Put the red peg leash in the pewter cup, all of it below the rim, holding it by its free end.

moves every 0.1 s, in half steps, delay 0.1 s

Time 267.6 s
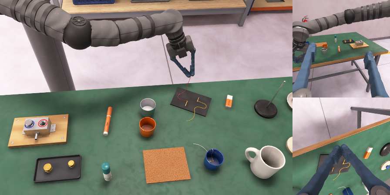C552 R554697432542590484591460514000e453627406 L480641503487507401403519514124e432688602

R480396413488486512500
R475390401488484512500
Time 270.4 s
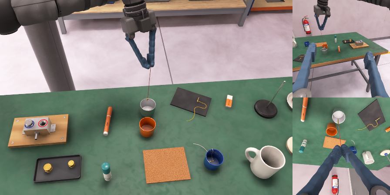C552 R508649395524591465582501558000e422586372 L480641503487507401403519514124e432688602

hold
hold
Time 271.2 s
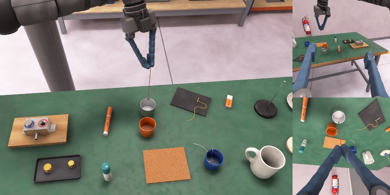C552 R508649395524591465581501558000e422586372 L480641503487507401403519514124e432688602

hold
hold
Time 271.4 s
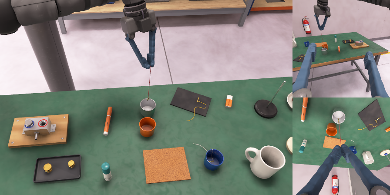C552 R508649395524591465581501558000e422586372 L480641503487507401403519514124e432688602

hold
hold
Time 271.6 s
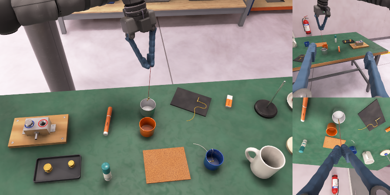C552 R508649395524591465581501558000e422586372 L480641503487507401403519514124e432688602

hold
hold
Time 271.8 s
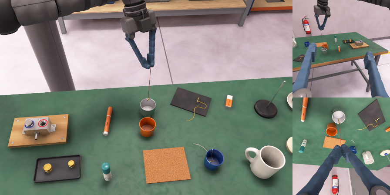C552 R508649395524591465581501558000e422586372 L480641503487507401403519514124e432688602

hold
hold
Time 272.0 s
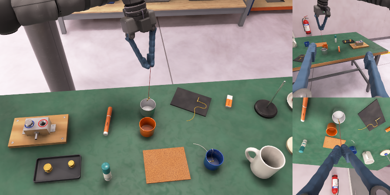C552 R508649395524591465581501558000e422586372 L480641503487507401403519514124e432688602

hold
hold
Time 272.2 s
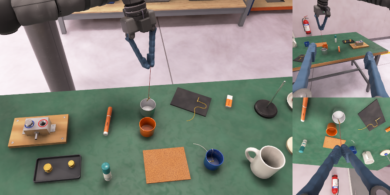C552 R508649395524591465581501558000e422586372 L480641503487507401403519514124e432688602

hold
hold
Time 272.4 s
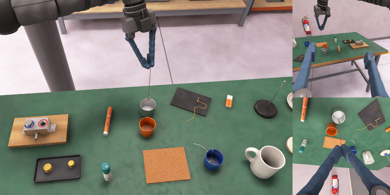C552 R508649395524591465582501558000e422586372 L480641503487507401403519514124e432688602

hold
hold
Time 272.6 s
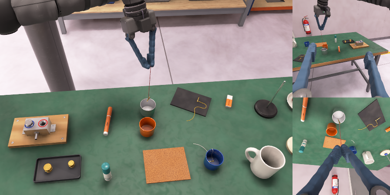C552 R508649395524591465582501558000e422586372 L480641503487507401403519514124e432688602

hold
hold
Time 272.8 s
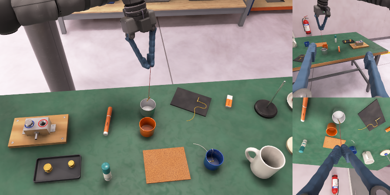C552 R508649395524591465582501558000e422586372 L480641503487507401403519514124e432688602

hold
hold
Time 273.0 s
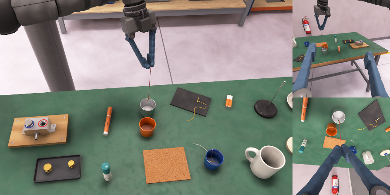C552 R508649395524591465582501558000e422586372 L480641503487507401403519514124e432688602

hold
hold
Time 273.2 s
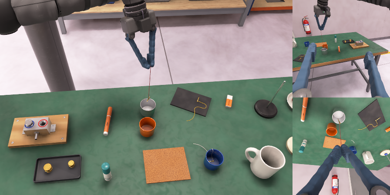C552 R508649395524591465582501558000e422586372 L480641503487507401403519514124e432688602

hold
hold
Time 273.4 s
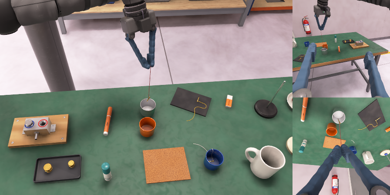C552 R508649395524591465581501558000e422586372 L480641503487507401403519514124e432688602

hold
hold
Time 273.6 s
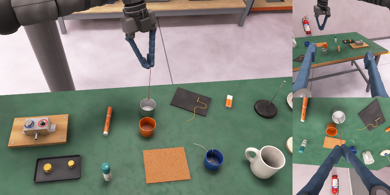C552 R508649395524591465581501558000e422586372 L480641503487507401403519514124e432688602

hold
hold
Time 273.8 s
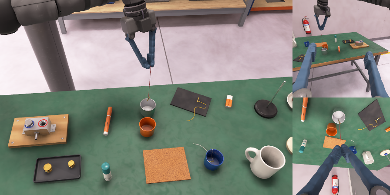C552 R508649395524591465581501558000e422586372 L480641503487507401403519514124e432688602

hold
hold
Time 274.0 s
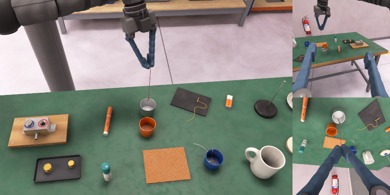C552 R508649395524591465582501558000e422586372 L480641503487507401403519514124e432688602

hold
hold
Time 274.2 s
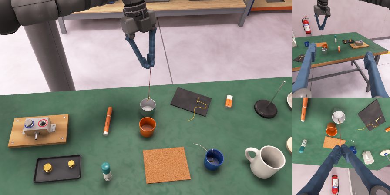C552 R508649395524591465581501558000e422586372 L480641503487507401403519514124e432688602

hold
hold
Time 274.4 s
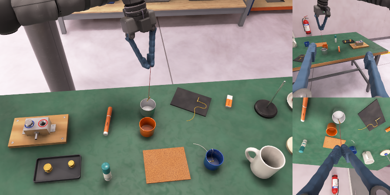C552 R508649395524591465581501558000e422586372 L480641503487507401403519514124e432688602

hold
hold
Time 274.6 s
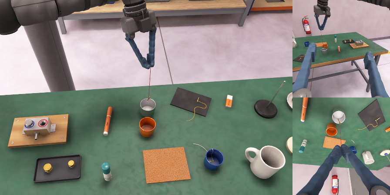C552 R508649395524591465581501558000e422586372 L480641503487507401403519514124e432688602

hold
hold
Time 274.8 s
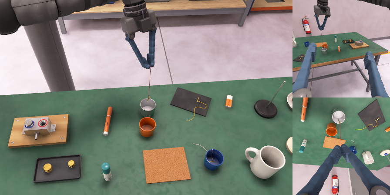C552 R508649395524591465581501558000e422586372 L480641503487507401403519514124e432688602

hold
hold
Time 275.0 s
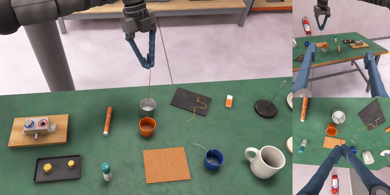C552 R508649395524591465582501558000e422586372 L480641503487507401403519514124e432688602

hold
hold
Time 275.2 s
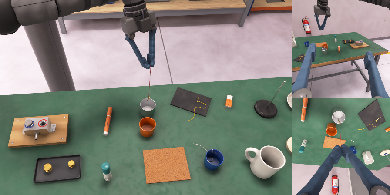C552 R508649395524591465581501558000e422586372 L480641503487507401403519514124e432688602

hold
hold
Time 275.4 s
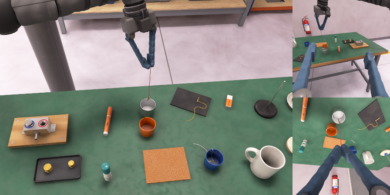C552 R508649395524591465581501558000e422586372 L480641503487507401403519514124e432688602

hold
hold
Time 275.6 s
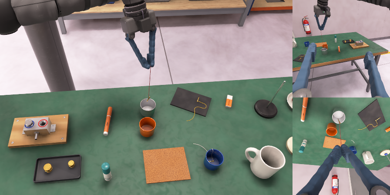C552 R508649395524591465581501558000e422586372 L480641503487507401403519514124e432688602

hold
hold
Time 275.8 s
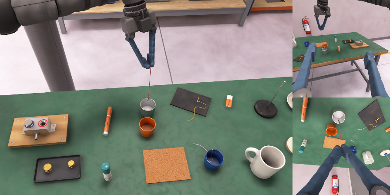C552 R508649395524591465581501558000e422586372 L480641503487507401403519514124e432688602

hold
hold
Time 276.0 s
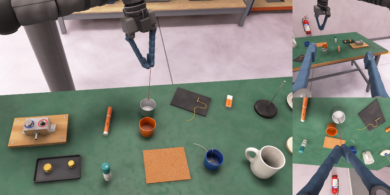C552 R508649395524591465581501558000e422586372 L480641503487507401403519514124e432688602

hold
hold
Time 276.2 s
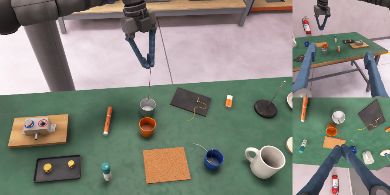C552 R508649395524591465581501558000e422586372 L480641503487507401403519514124e432688602

hold
hold
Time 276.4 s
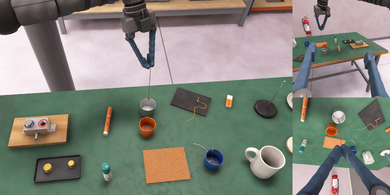C552 R508649395524591465582501558000e422586372 L480641503487507401403519514124e432688602

hold
R500514500
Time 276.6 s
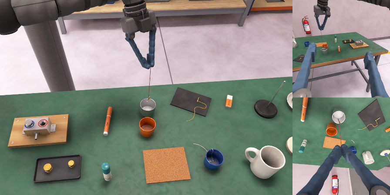C552 R508649395524591465582501558000e422586372 L480641503487507401403519514124e432688602

R500528500
R499550497
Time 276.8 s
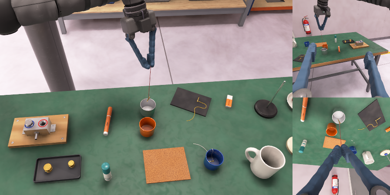C552 R508650395524591465581501558000e422586372 L480641503487507401403519514124e432688602

R499566497502500501500
R498582499505500503500
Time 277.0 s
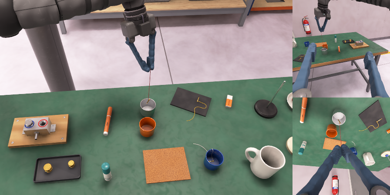C552 R508653395524591465582501558000e422588372 L480641503487507401403519514124e432688602

R497592501509500505500
R499598502514500508500
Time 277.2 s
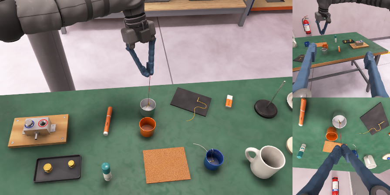C552 R508661395523591466582501558000e423591372 L480641503487507401403519514124e432688602

R499598502517500510500
R499596502517500510500
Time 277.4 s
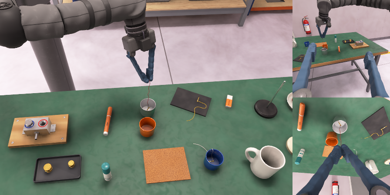C552 R507668395521593469582501558000e424595371 L480641503487507401403519514124e432688602

R499590502517500510500
R501582498515500509500
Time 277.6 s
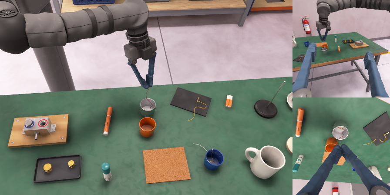C552 R507676395518595474582501558000e424599371 L480641503487507401403519514124e432688602

R504574493514500508500
R508566491512500507500
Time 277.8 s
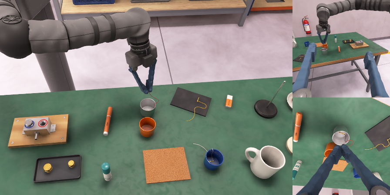C552 R507681395516596477582501558000e425603371 L480641503487507401403519514124e432688602

R509560489509500505500
R509552489507500504500
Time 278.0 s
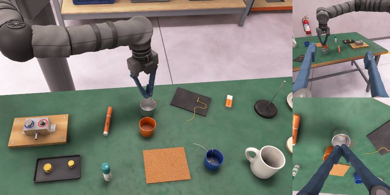C552 R508688394513597481582500558000e426606371 L480641503487507401403519514124e432688602

R508544491505500503500
R507538492e505530503
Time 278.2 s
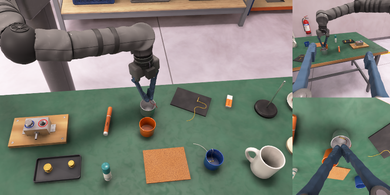C552 R509692393512598483582501558000e426609371 L480641503487507401403519514124e432688602

R506534494
R502532497502500501500
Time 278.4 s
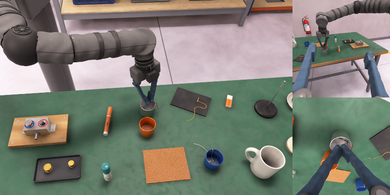C552 R509694393511598484582500558000e427611372 L480641503487507401403519514124e432688602

R501528498
R500524500
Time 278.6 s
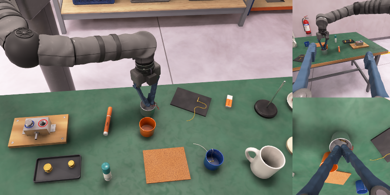C552 R509697392511598484582501558000e427613372 L480641503487507401403519514124e432688602

R501520498
R501516498
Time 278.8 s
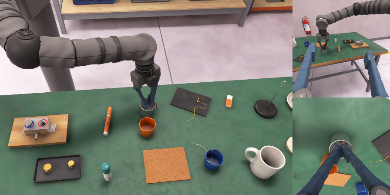C552 R509699392510598485582501558000e428614372 L480641503487507401403519514124e432688602

R500514500
R500510500
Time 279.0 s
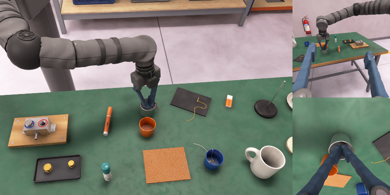C552 R510700392510598485582500558000e428615372 L480641503487507401403519514124e432688602

hold
hold
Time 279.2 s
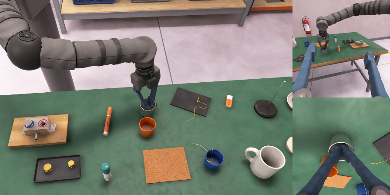C552 R510701392510598484582500558000e428616372 L480641503487507401403519514124e432688602

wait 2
R500488500
R499474502
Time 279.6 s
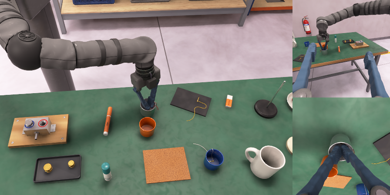C552 R510701392510598484582500558000e428616373 L480641503487507401403519514124e432688602

R499454502
R498438503
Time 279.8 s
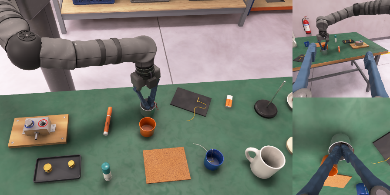C552 R510700392511598484582500558000e428615372 L480641503487507401403519514124e432688602

R497424505
R495416509
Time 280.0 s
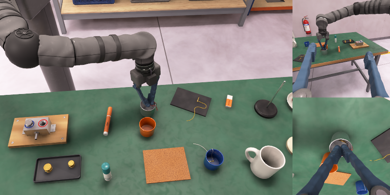C552 R509696392511598484582500558000e427613372 L480641503487507401403519514124e432688602

R494412510
R492414509
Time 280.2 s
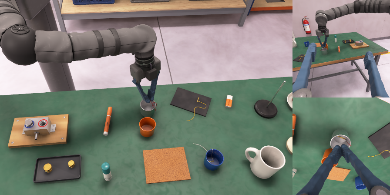C552 R509689393511598484582500558000e426609371 L480641503487507401403519514124e432688602

R491420511
R492430509
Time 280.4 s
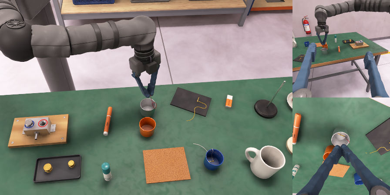C552 R509684394511598484582500558000e426605371 L480641503487507401403519514124e432688602

R493444508
R496460507
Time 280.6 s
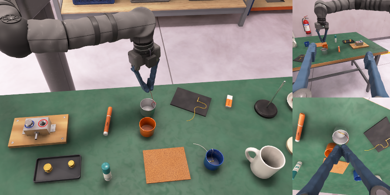C552 R508678394511598484582500558000e425602371 L480641503487507401403519514124e432688602

R497476505
hold
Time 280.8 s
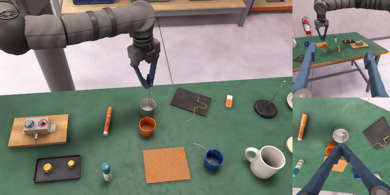C552 R507673395511598484582500558000e425600371 L480641503487507401403519514124e432688602

hold
hold
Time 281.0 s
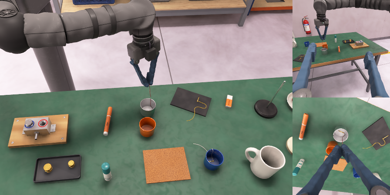C552 R507671395511598484582500558000e425599371 L480641503487507401403519514124e432688602

hold
hold
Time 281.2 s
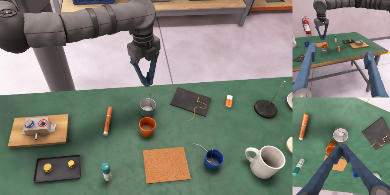C552 R507671396511598484582500558000e425599371 L480641503487507401403519514124e432688602

hold
hold
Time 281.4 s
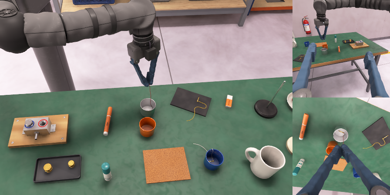C552 R507671396510598484582500558000e425599371 L480641503487507401403519514124e432688602

hold
hold
